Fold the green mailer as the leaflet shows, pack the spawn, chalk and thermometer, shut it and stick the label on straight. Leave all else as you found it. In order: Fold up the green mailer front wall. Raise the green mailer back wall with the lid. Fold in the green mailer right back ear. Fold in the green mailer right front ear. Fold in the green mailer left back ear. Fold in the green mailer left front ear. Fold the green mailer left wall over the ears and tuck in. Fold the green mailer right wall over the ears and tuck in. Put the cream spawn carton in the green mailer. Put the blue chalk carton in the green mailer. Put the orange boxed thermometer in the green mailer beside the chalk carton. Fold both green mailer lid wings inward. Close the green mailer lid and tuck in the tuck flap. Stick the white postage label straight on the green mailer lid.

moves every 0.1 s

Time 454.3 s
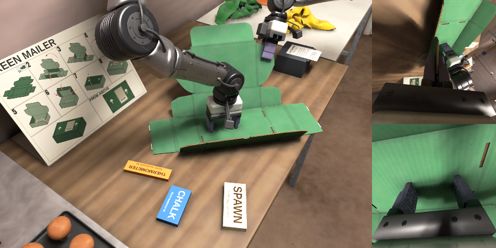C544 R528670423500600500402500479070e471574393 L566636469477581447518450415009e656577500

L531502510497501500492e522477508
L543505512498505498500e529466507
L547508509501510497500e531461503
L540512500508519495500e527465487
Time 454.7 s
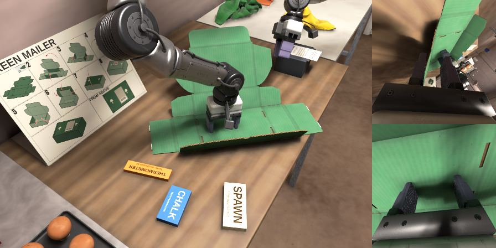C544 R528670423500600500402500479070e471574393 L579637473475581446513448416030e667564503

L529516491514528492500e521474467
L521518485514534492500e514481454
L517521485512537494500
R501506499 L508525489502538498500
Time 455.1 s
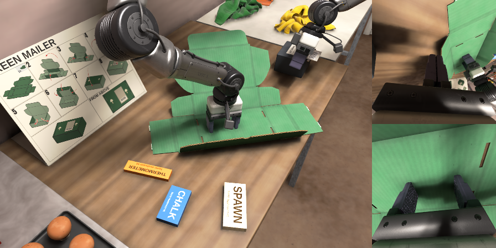C544 R528670423500600500402500479070e471574393 L592646469466591478463466414000e673555485

L498528493490537504500
L491531498483535508500
L489531499481534510500
L488528500481532510500
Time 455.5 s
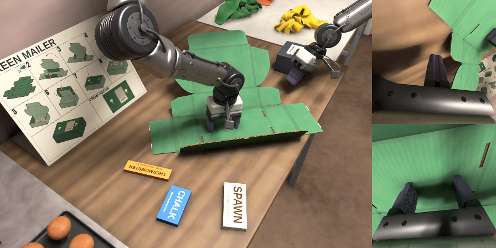C544 R528670423500600500402500479070e471574393 L589659466447583483430445454000e669561479

L490525500483529510500
L494517502489518506500
L499506501496507502500
hold
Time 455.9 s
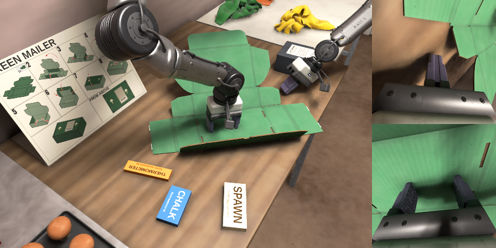C544 R528670423500600500402500479070e471574393 L586667467435574487427433485000e665567484

hold
L501500500500499500500
hold
L496500498500500500500
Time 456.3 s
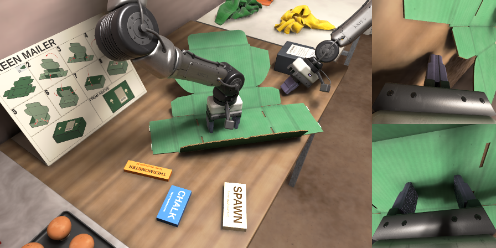C544 R528670423500600500402500479070e471574393 L586667466434574486427433485000e665567484

L482500493500502500500
L473500487500503500500
L478499482500503500500
L488496479
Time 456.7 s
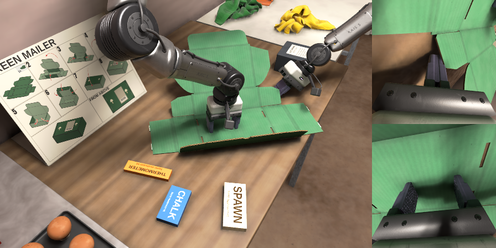C544 R528670423500600500402500479070e471574393 L577667462434574489427433488000e661570473

L493490474500501500500
L491486470
L486485471
L481486475
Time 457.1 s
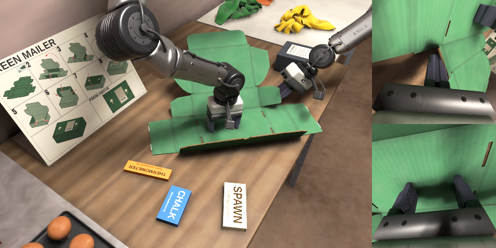C544 R529670423500600500402500479070e471574393 L574661450434574489427433488000e660566459

L477487479
L473490483
L469495489
L468501495
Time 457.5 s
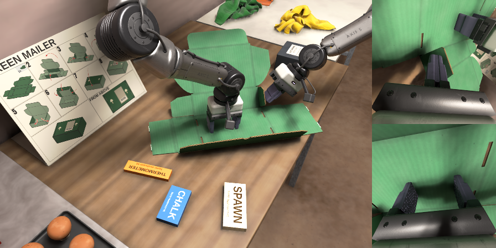C544 R529670423500600500402500479070e471574393 L564657443434574489427433488000e652566446

L472507502
L477510507
L483511509
L489509507
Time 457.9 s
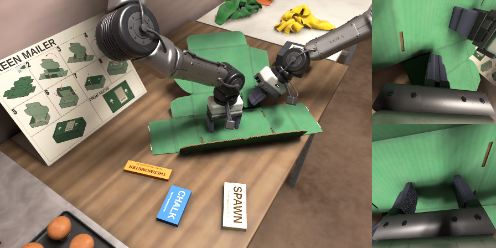C544 R529670423500600500402500479070e471574393 L553660444434574489427433488000e644572444

L495505504
L503498499
L514489493
L526485487
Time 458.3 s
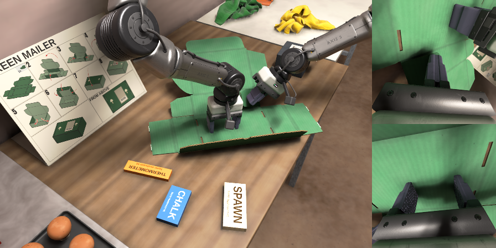C544 R529670423500600500402500479070e471574393 L553660444434574489427433488000e645571444

L536487481
L542492478
L546499474
L547504471
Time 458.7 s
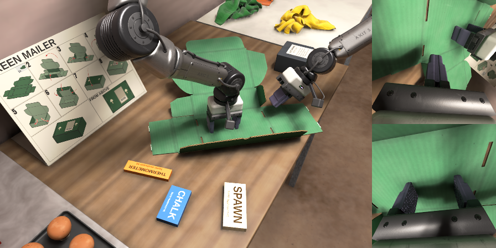C544 R529670423500600500402500479070e471574393 L571656434434574489427433488000e655561445

L547506467
L545507463
L539508461
L530510458
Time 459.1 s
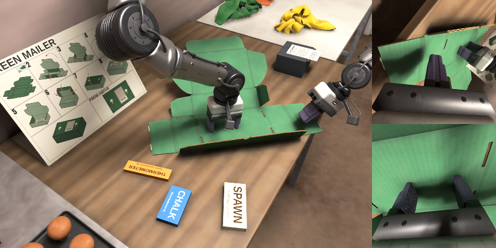C544 R529670423500600500402500479070e471574393 L588659421434574489427433488000e659557446

L515513455
L499513460
L481509475
L474504494
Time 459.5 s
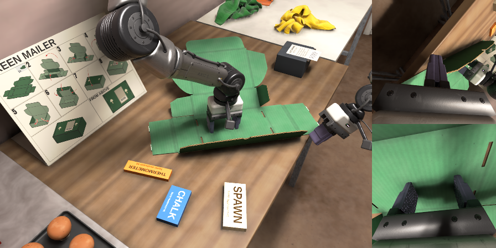C544 R529670423500600500402500479070e471574393 L592664403434574489427433488000e651561439

L480499511
L488496522
L484495529
L480495531
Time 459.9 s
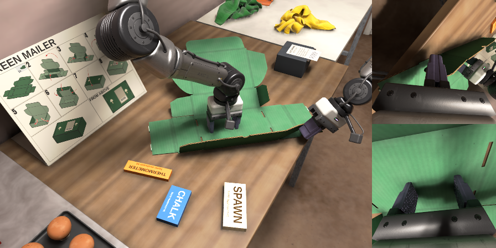C544 R529670423500600500402500479070e471574393 L585662409434574489427433488000e652560440

L474495527
L469495521
L470494513
L469495507
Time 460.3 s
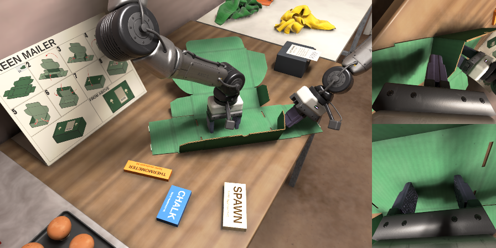C544 R529670423500600500402500479070e471574393 L573659418434574489427433488000e650560438

L469499500
L471502494
L476504489
L482506487
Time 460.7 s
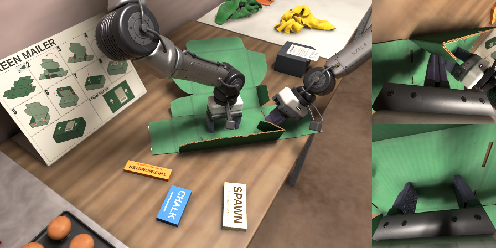C544 R529670423500600500402500479070e471574393 L560660415434574489427433488000e642562431

L488507487
L492505489
L497502494
L500501498
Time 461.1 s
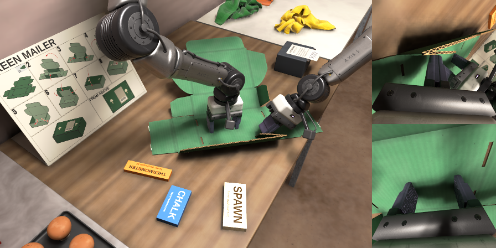C544 R529670423500600500402500479070e471574393 L556662411434574489427433488000e637564429

hold
hold
hold
hold
L502500500
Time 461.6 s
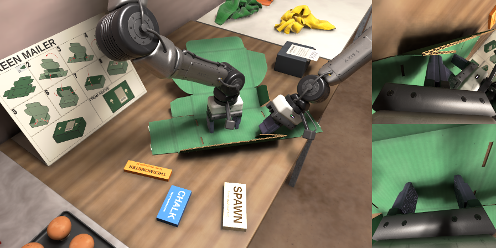C544 R529670423500600500402500479070e471574393 L556662411434574489427433488000e637564429

hold
L501500499
hold
hold
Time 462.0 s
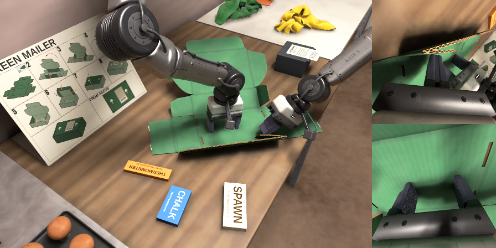C544 R529670423500600500402500479070e471574393 L556662411434574489427433488000e637564429

L509494510
L518487519
L528483522500500499500
R499504500500500500460 L532480520501500498540
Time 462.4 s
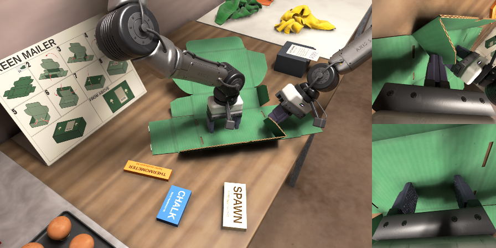C544 R529670423500600500402500479070e471574393 L565656418435575489426434488000e645560432

R498492501500501500460 L532475516502500493540
R496479501500502500460 L526473513502500489540
R494472499500502500500 L509476508502500486540e492463471
R494474500500502499460 L494481507503500483540e481475471
